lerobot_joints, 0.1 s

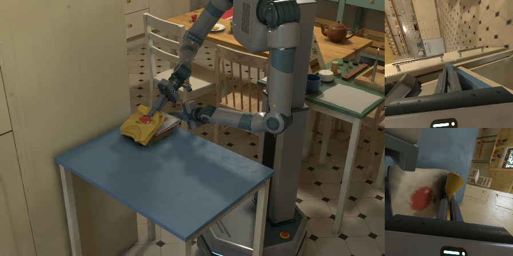R joints 14 41 -63 118 -12 -45 144, 511 -101 900, 72 40 -57, 50 28 82, 7. L joints -2 10 -54 93 29 -16 64, 391 -185 834, 46 -81 -36, -17 31 -93, 8. Torso joints 911. Base. Camera 1013 1886 1977, -29 -82 -49, -94 33 1
{"right_j1.pos": 13.9, "right_j2.pos": 40.9, "right_j3.pos": -62.9, "right_j4.pos": 118.0, "right_j5.pos": -11.6, "right_j6.pos": -45.3, "right_j7.pos": 144.3, "right_grip.pos": 6, "left_j1.pos": -2.1, "left_j2.pos": 10.3, "left_j3.pos": -53.7, "left_j4.pos": 92.8, "left_j5.pos": 29.0, "left_j6.pos": -15.6, "left_j7.pos": 63.6, "left_grip.pos": 6, "t1.pos": 911.0, "forward.pos": 0.0, "left.pos": 0.0, "turn_left.pos": 0.0}

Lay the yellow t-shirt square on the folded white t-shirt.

{"right_j1.pos": 13.9, "right_j2.pos": 40.9, "right_j3.pos": -63.0, "right_j4.pos": 118.0, "right_j5.pos": -11.6, "right_j6.pos": -45.4, "right_j7.pos": 144.3, "right_grip.pos": 5, "left_j1.pos": -1.9, "left_j2.pos": 10.5, "left_j3.pos": -53.7, "left_j4.pos": 92.8, "left_j5.pos": 29.2, "left_j6.pos": -15.5, "left_j7.pos": 63.6, "left_grip.pos": 7, "t1.pos": 911.0, "forward.pos": -0.1, "left.pos": 0.1, "turn_left.pos": 0.0}
